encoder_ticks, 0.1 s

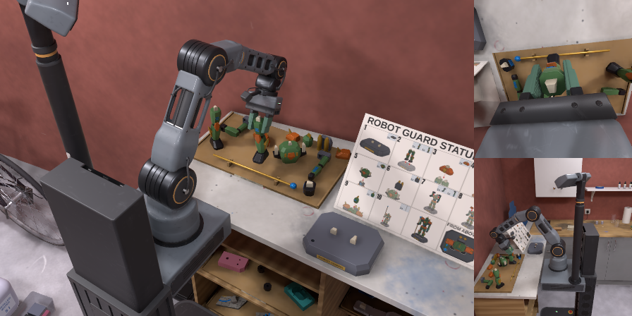R joints 3 27 96 -4 85 -7, 443 -33 188, -48 -5 -87, -9 100 0, 35. Torso joints 580. Base. Camera -615 -714 1121, 62 45 -64, 56 -83 -4
2082,2353,3146,2001,3020,1968,35,580,0,0,2048

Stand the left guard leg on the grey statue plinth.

2163,2329,3174,1995,3016,1958,23,580,0,0,2048
